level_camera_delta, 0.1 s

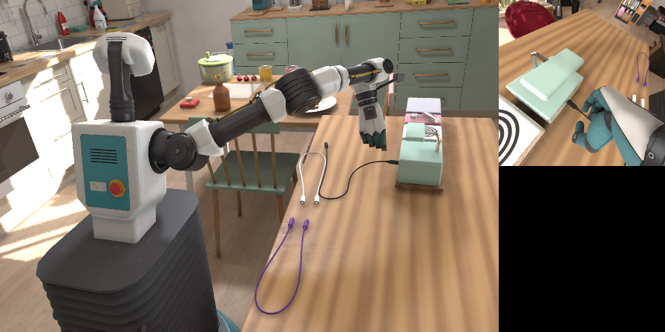R 357 592 1152, 30 94 13, -17 19 -97, 10, tips 18 29 107, 18 65 107, 7 43 74, -10 40 66, -22 39 59. Base. Camera 1468, -5 47 88, 100 10 0

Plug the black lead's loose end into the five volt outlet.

R479501534496470498499t500500500i500500500m500500500r500500499l500500500 B500500500
